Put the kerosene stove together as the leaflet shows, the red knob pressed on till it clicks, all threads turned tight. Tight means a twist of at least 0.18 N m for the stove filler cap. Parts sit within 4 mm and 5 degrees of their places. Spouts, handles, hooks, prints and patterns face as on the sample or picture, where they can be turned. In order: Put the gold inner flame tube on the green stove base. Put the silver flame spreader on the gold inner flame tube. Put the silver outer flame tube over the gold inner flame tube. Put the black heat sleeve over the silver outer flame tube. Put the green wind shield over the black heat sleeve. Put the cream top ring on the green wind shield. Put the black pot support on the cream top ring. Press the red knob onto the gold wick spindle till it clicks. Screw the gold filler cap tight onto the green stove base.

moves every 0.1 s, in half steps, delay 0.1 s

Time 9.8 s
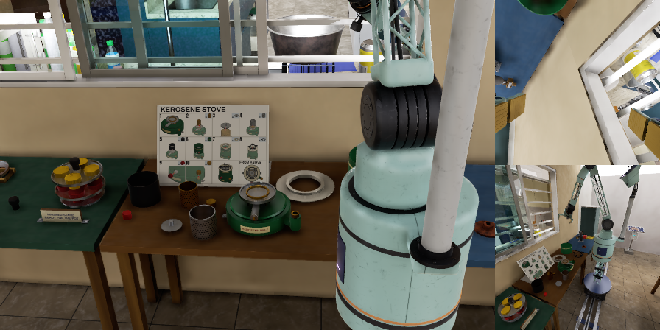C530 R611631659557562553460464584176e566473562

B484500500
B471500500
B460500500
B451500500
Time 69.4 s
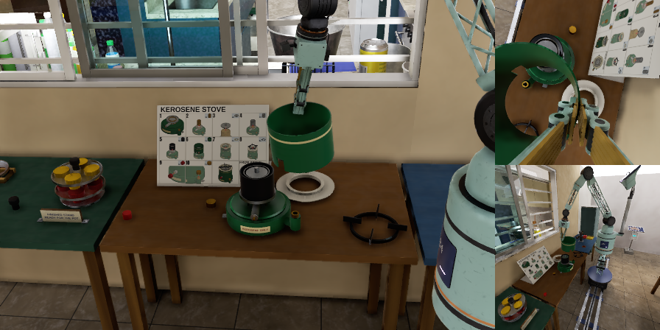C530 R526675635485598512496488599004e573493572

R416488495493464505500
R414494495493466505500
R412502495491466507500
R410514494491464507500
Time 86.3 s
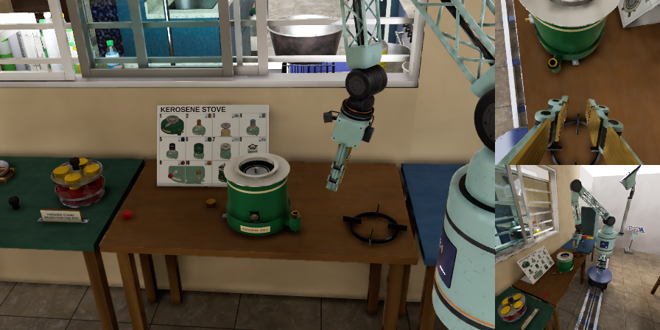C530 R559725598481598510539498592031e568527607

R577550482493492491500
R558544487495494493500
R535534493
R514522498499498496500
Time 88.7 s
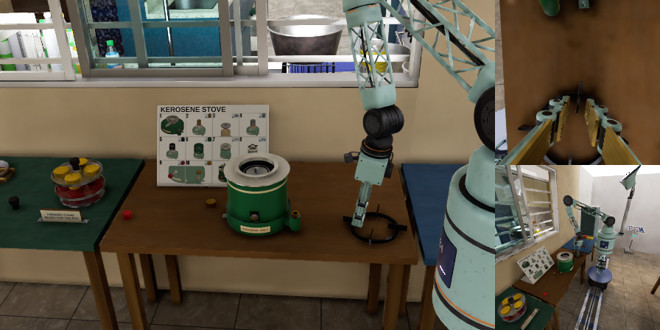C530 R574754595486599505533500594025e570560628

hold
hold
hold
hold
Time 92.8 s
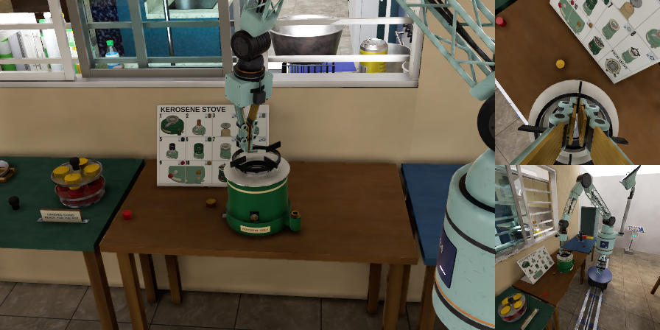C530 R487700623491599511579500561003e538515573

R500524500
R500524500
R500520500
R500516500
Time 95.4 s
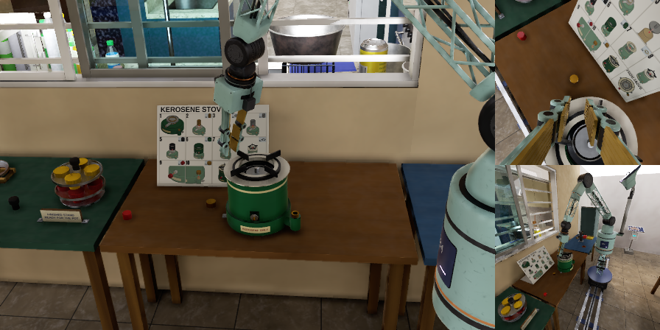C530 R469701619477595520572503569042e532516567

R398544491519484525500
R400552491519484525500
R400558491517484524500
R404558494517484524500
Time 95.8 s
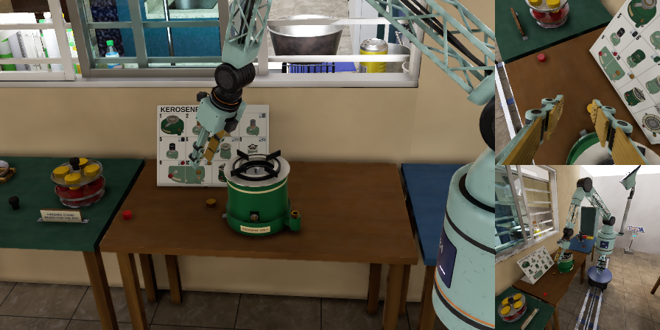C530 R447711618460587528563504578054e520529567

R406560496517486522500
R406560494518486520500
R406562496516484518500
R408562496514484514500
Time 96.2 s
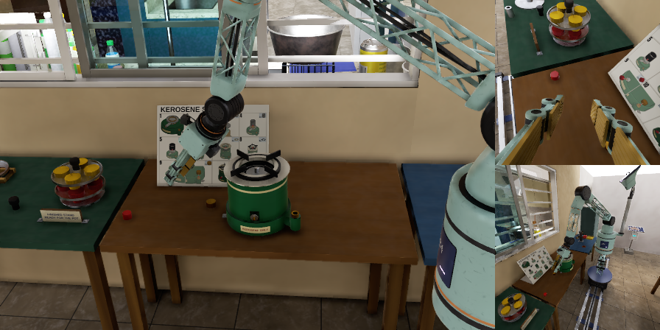C530 R426724617446578532553502585054e507548567

R408560494511484511500
R408558492507482509500
R412556495503482504500
R424550498500486502500
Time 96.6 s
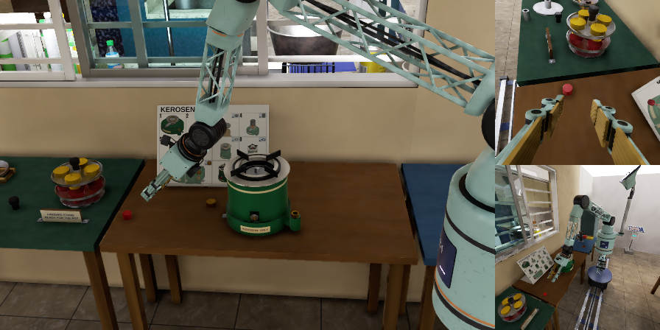C530 R406737615439574529542500591054e497565567

R439542500500490500500
R461528503500494500500
R480518501
R494506501500498502500
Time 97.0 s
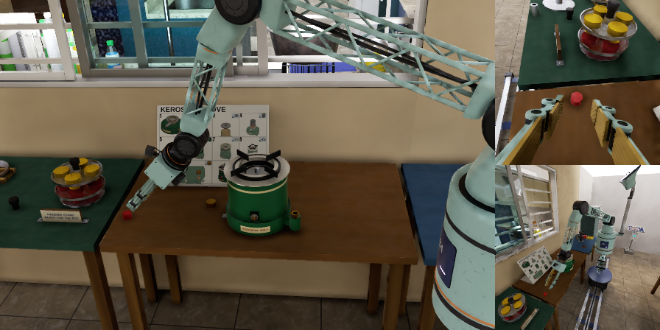C530 R397743615439575526538499593054e494574567

hold
R500502502
hold
hold
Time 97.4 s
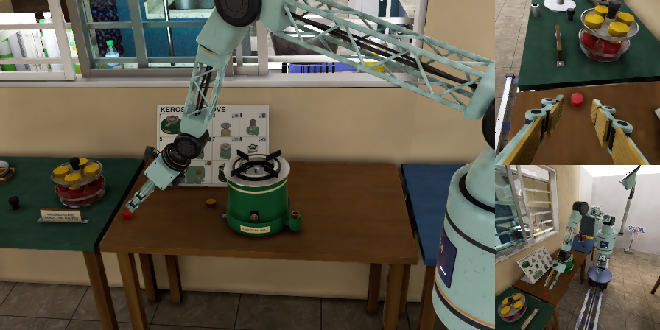C530 R396744615438575525537500593054e494575568

R498504502
R492510503
R481524508
R472534512
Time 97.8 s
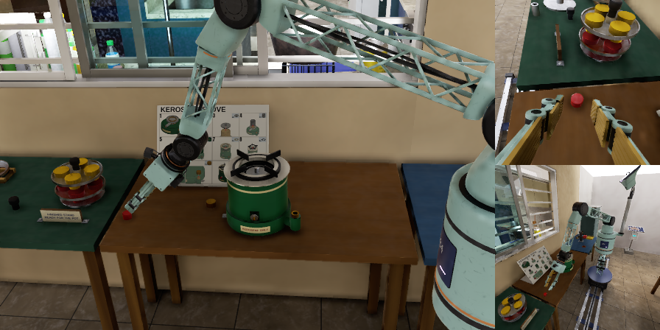C530 R394746616438575525537500593054e493578568

R466540514
R466540514
R472532512
R481526510
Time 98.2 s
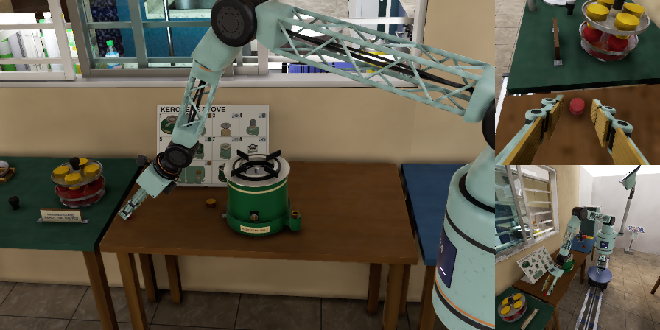C530 R387755619439575525537500593054e491589569

R489514505
R496508501
hold
hold
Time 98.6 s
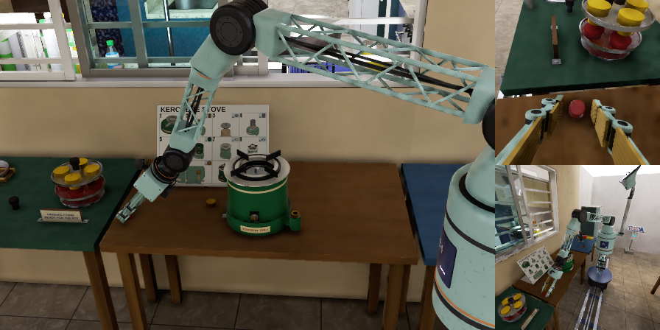C530 R386757620438575525537500593054e490592569

hold
R500498500500500500472
hold
hold
hold
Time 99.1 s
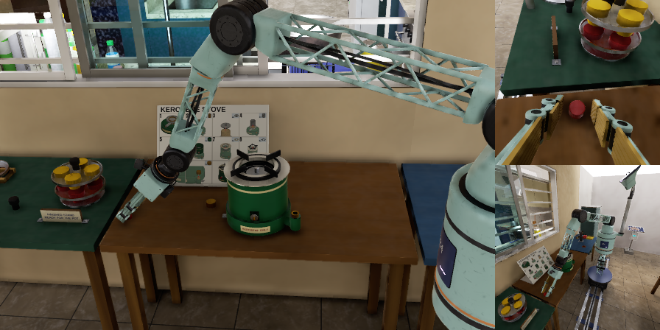C530 R386756620438575525537500593045e490592569

hold
hold
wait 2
R500496500
R504492499
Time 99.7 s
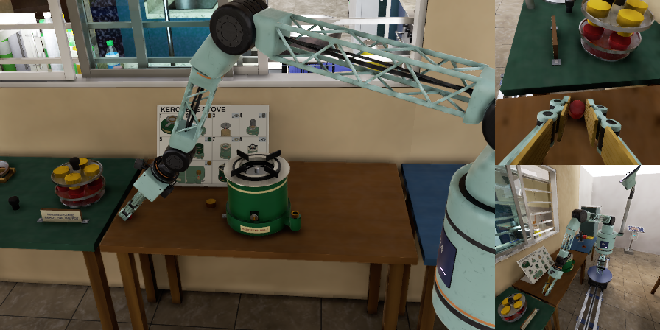C530 R386756620438575525537500593029e490591569

R515482494502498498500
R528474488504496497500
R548472474507492491500
R565478464512486485500
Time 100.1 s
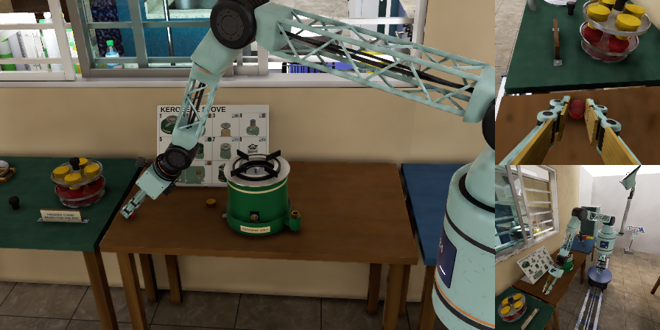C530 R390752618439575526535497594029e491583568

R580486456517482480500
R589494451519480476500
R590496447521480477500
R587498449521480475500
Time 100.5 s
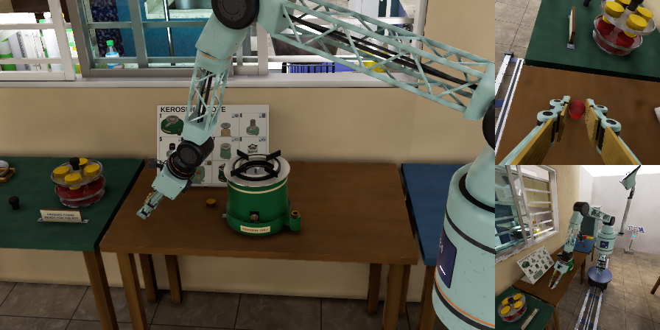C530 R408749608444578528520480596029e493571563

R583498450521480475500
R581498452521480475500
R578496456523480475500
R576498457523480475500
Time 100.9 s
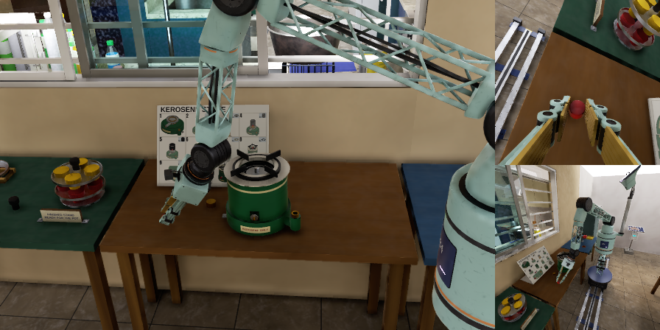C530 R426748598452581533501462593029e492564556

R572498459523480475500
R567498462523480475500
R567496464523482475500
R565496466523482475500
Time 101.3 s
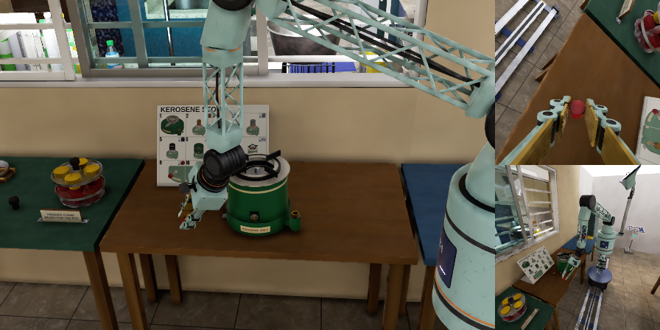C530 R442747589459582541479448583029e490560548

R561498468524482473500
R558498469524482473500
R558498469524482473500
R558498471523482475500
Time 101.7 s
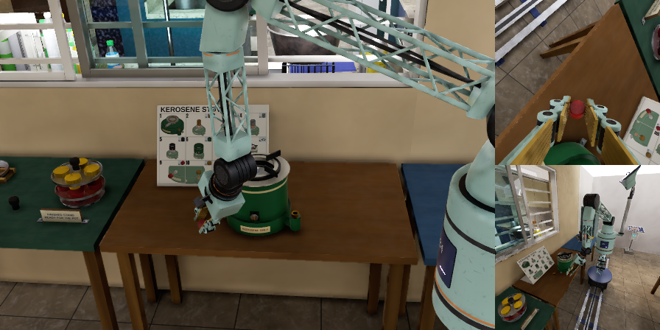C530 R455746582467581549457441569029e487559539

R554498475523484475500
R551500476524484473500
R551500476522484473500
R551498478522484473500
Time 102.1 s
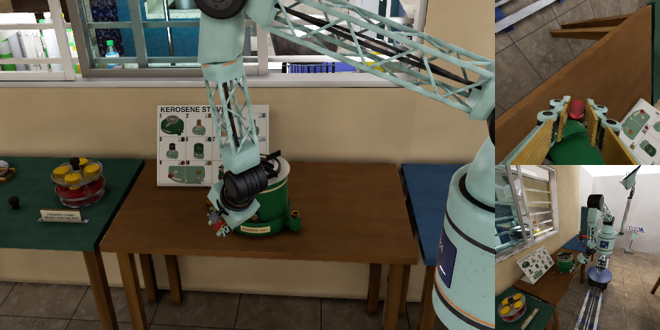C530 R467745577474578557438441551029e483562529

R551498480524484473500
R547498480524484473500
R547498482524484471500
R546498484522484471500
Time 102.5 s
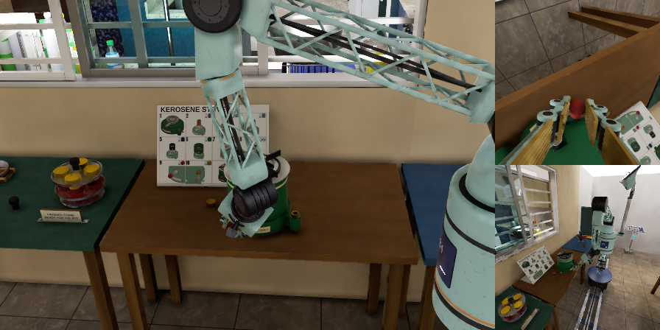C530 R478744573480572566421448533029e478567519

R544498488522486473500
R541498491521486475500
R533500498517490478500
R524500503512494483500
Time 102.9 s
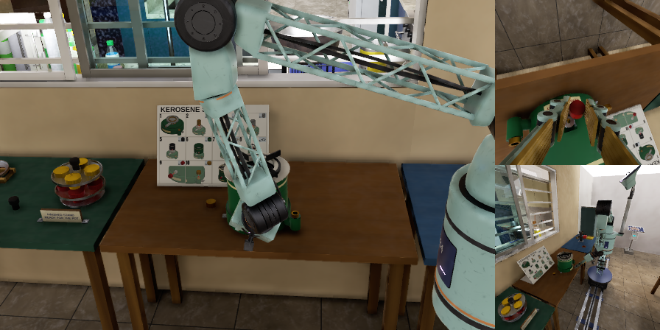C530 R487743570485565574409461516029e475573511

R513500506507498491500
R507500505504498497500
R501502504
hold
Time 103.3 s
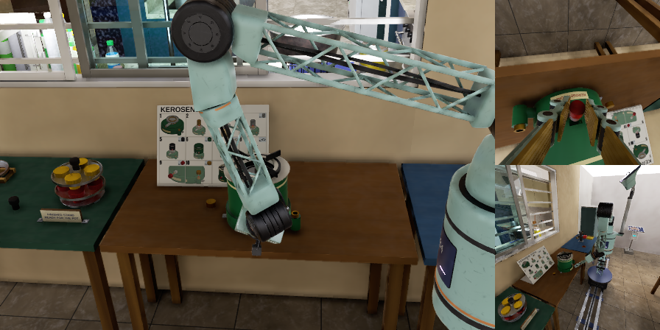C530 R490743572487562577407466512029e474576510

hold
hold
R500500502500500500490
R501500504498500500500
R503500510
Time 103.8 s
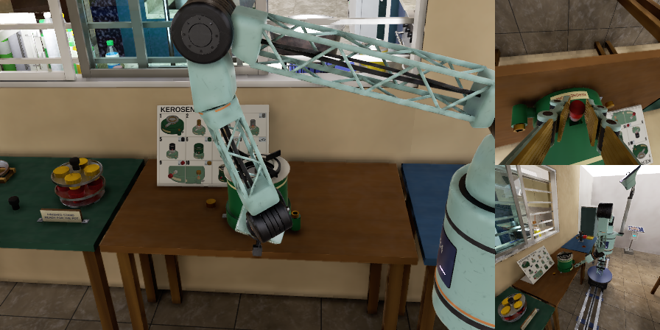C530 R490743572487562577407466512029e474575511

R502500514
R502500516
R502500518
R502502518
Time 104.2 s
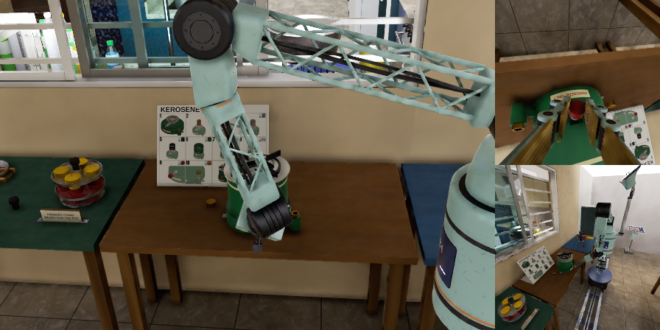C530 R491743575487563576407466512029e475575516

R501504520
R501506520
R499506522
R499508526500500500500
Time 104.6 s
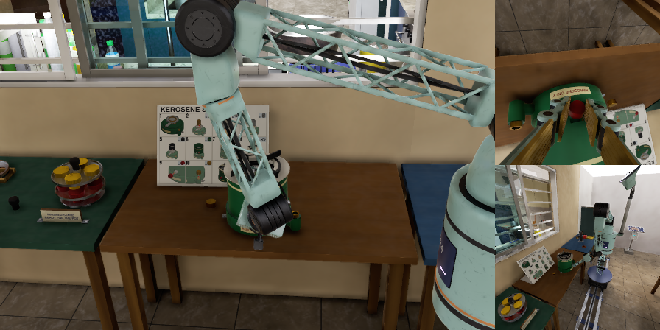C530 R491743578486563576407466511029e476575519

R498510532
R498512532
R498512534
hold
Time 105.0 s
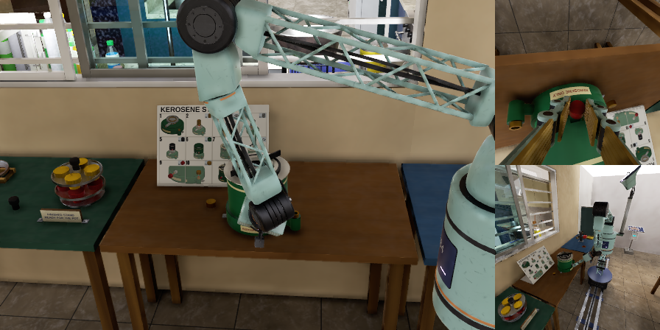C530 R491743578486564575407466511029e476574520

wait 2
R498512530
R499510526
R498506516
R499504506
R500502500
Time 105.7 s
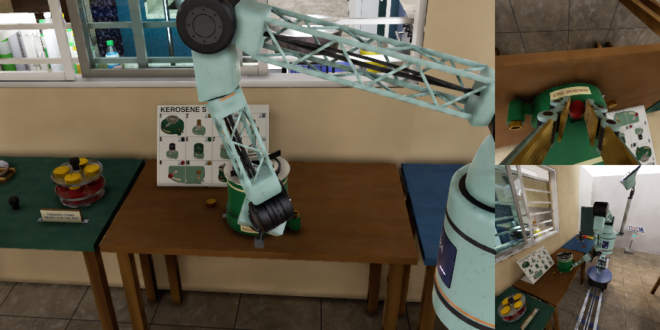C530 R491743578486564576407466511029e476574520

R500500498
R501500496
hold
hold
R501500496500502500519
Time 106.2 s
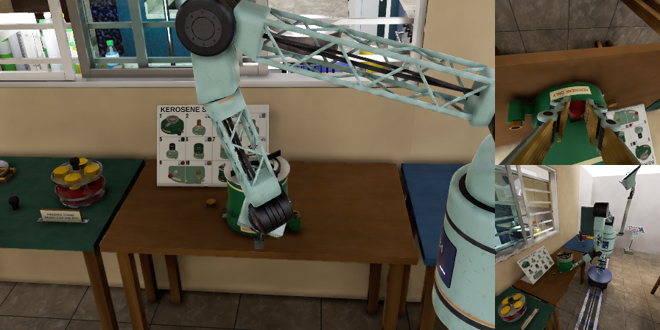C530 R491743578486563576407466511029e476575519

hold
hold
hold
hold
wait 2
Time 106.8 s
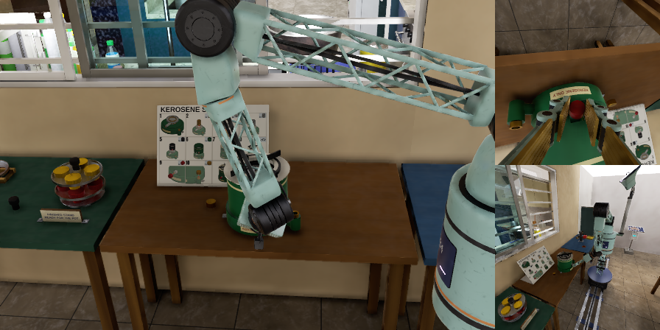C530 R491743577486563576407466512043e475575518

hold
R500500498
R501498494
R500492484
